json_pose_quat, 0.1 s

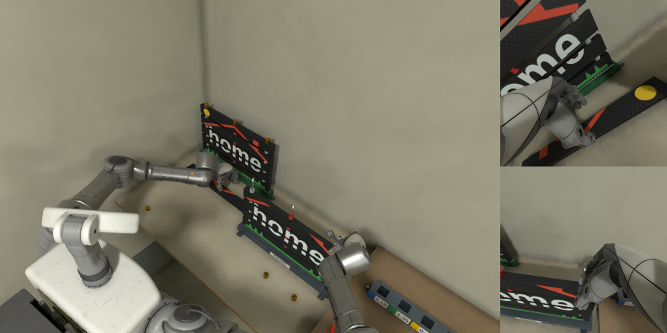R 642 -399 265, 15 48 -86, 95 -31 0, 5, tips 17 35 122, 18 65 124, 7 47 73, -11 45 65. L 803 182 73, 0 0 -100, -99 15 0, 59, tips 13 -14 134, 24 -89 135, 6 -89 135, -11 -89 131. Base. Camera -131 -519 1270, 62 39 -68, 56 -83 4
{"right": {"position": [0.642, -0.399, 0.265], "rotation": [0.155, -0.780, -0.569, -0.209], "gripper": 0.005, "thumb": [0.017, 0.035, 0.122], "index": [0.018, 0.065, 0.124], "middle": [0.007, 0.047, 0.073], "ring": [-0.011, 0.045, 0.065]}, "left": {"position": [0.803, 0.182, 0.073], "rotation": [0.001, -0.651, 0.759, 0.000], "gripper": 0.059, "thumb": [0.013, -0.014, 0.134], "index": [0.024, -0.089, 0.135], "middle": [0.006, -0.089, 0.135], "ring": [-0.011, -0.089, 0.131]}, "base": [0.000, 0.000, 0.000]}

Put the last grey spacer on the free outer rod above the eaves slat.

{"right": {"position": [0.641, -0.399, 0.259], "rotation": [0.155, -0.781, -0.568, -0.209], "gripper": 0.000, "thumb": [0.016, 0.038, 0.121], "index": [0.020, 0.062, 0.123], "middle": [0.007, 0.048, 0.073]}, "left": {"thumb": [0.012, -0.014, 0.134]}}
